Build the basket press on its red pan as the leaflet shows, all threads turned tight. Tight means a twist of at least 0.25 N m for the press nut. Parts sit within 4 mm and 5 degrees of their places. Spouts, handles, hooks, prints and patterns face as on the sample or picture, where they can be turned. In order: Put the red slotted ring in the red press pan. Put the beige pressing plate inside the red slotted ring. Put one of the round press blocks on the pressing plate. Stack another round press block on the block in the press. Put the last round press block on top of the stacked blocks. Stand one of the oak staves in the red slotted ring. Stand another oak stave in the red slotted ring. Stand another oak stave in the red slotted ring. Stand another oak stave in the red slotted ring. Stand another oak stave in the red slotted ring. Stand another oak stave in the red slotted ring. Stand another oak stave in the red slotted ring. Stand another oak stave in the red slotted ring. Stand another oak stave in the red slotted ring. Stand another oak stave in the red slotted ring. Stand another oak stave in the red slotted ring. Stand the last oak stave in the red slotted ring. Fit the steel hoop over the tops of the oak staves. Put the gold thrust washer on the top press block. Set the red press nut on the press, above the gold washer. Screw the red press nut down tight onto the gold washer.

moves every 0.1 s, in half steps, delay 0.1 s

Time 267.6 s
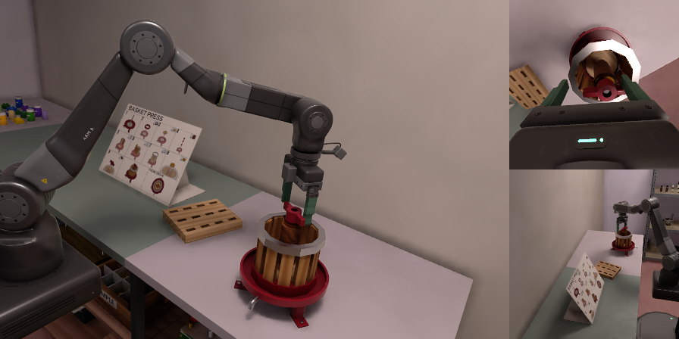C522 R535605446500600501536501407100e447517445

R431500518
R441500541
R465500559
R487500567
R515500565
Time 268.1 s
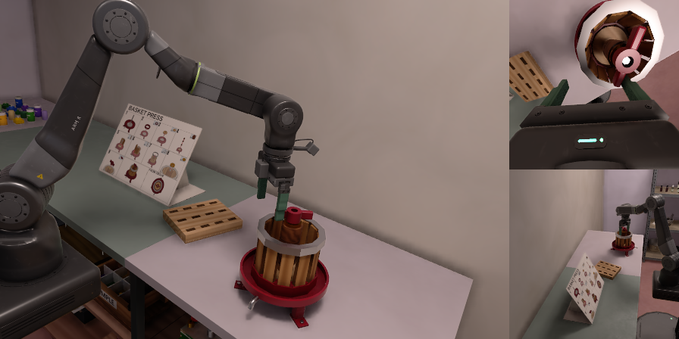C522 R520605451500600500536500407100e435510447

R537498555
R555500534
R565500513
R569500505
R567498505
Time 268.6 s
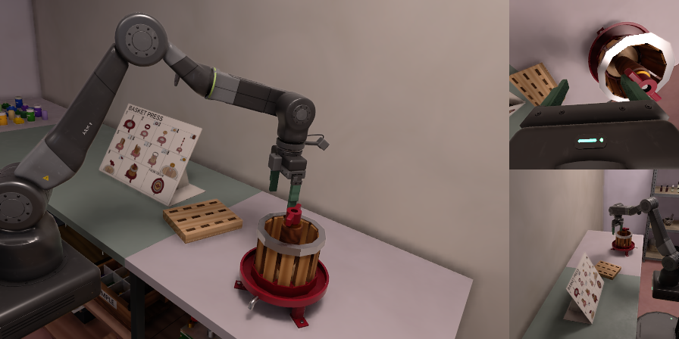C522 R531606463499600500535500406100e444517453

R559498483
R550498452
R522498422
R491498406
R453496415
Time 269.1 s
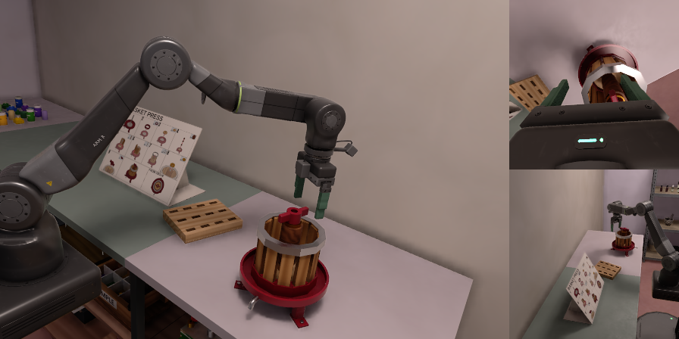C522 R546606455499600500536501407100e455525450

R429496437
R441498467
R473498488
hold
hold
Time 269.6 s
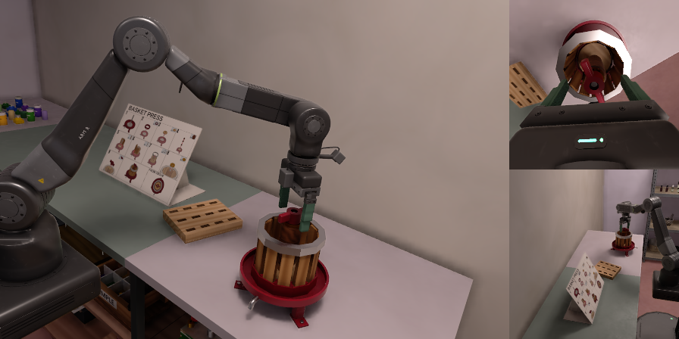C522 R534606441500600501536501407100e447517443

R496498500500500500460
R496498500500500500460
R498498500500500500460
hold
R498498500500500500460
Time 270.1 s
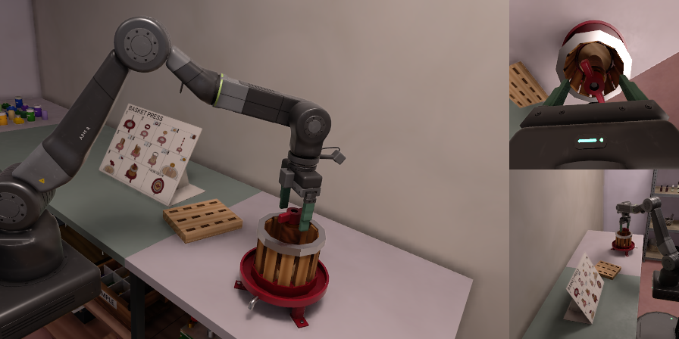C522 R534606441500600500536501407083e447517443

R496498500500500500460
R496498500500500500460
R498498500500500500460
R498498500500500500460
R498498500500500500490
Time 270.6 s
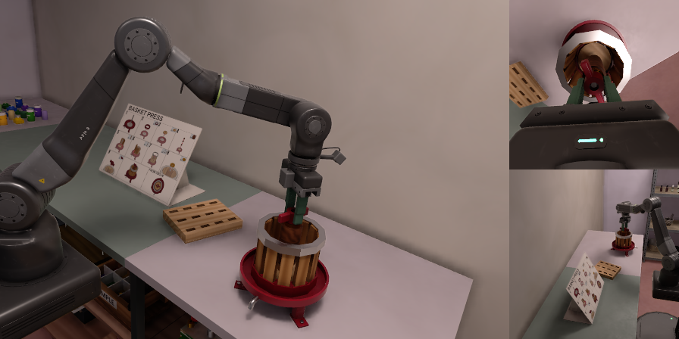C522 R534606441499600500536500407035e447517443

R498498500500502500490
R498498500500532500490
R500498502500570500500
R500498502500590500500
R500498502500596500500
R500498502500598500500
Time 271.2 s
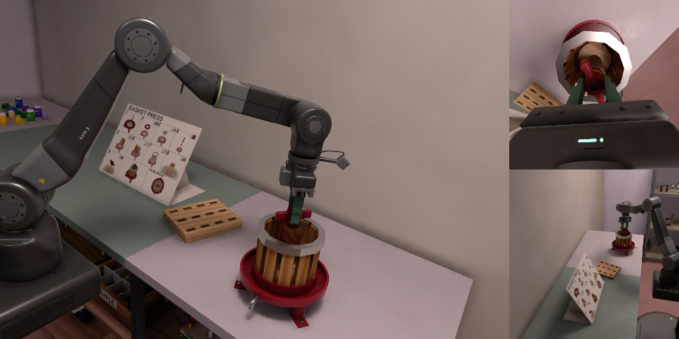C522 R534606441499600500495500400035e447517443

R500498500500596500500
R500498500500578500500
R500498500500556500500
R500498500500542500500
R500498500500540500500
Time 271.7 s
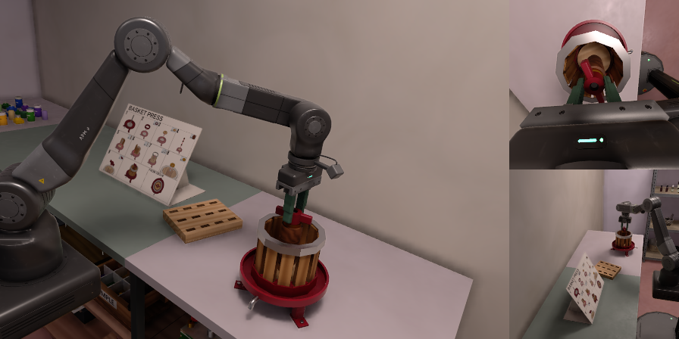C522 R534606441500600501429500430035e447517443

R500498500500542500500
R498498502500542500500
R498498502500534500500
R498498502500522500500
R500498502500516500500
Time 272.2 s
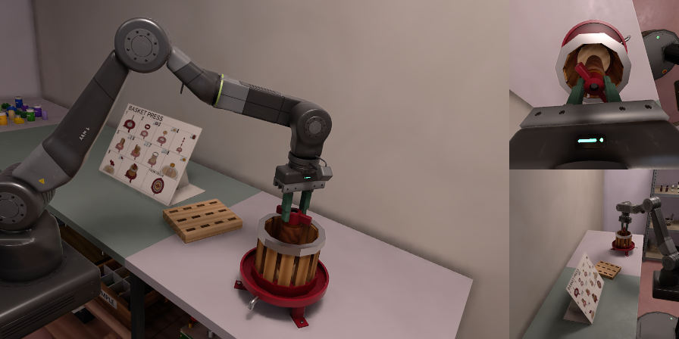C522 R535606441499600501409500458035e447517443

R500498502500514500500
R498498502500516500500
R498498502500518500500
R498498502500518500500
R500498502500516500500
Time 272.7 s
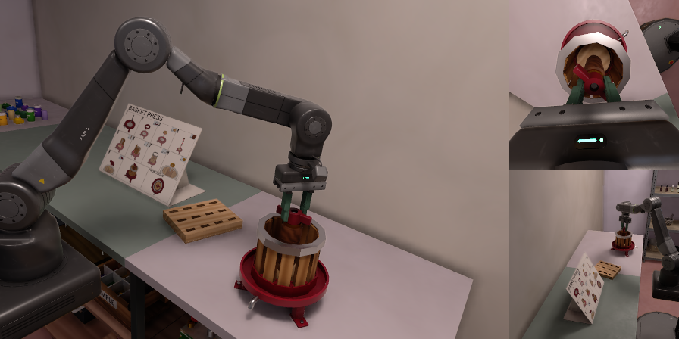C522 R535606441499600501405500469036e447517443

R500498500498516500500
R500498500498516500500
R500498502500516500500
R500498502500516500500
R498498500500500500500
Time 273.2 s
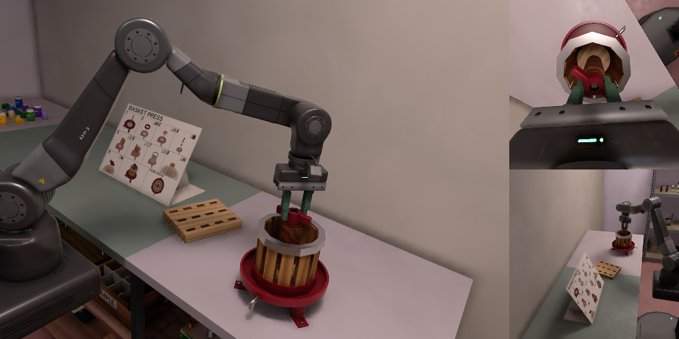C522 R535606441499600501402500480036e447517443

hold
hold
R498498500500496500500
hold
R498498500500496500520
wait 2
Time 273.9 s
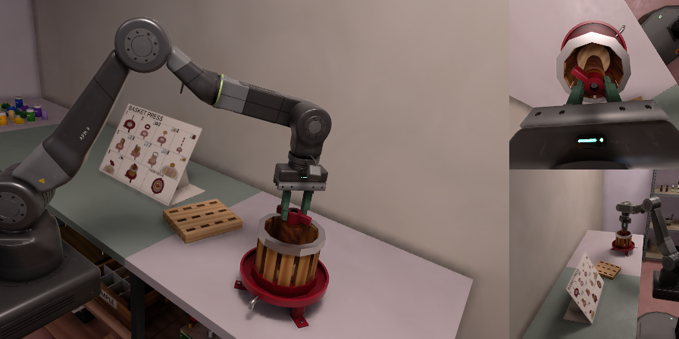C522 R535606441500600500402500481039e447517443

hold
hold
R496490500
R496478500
R496462500
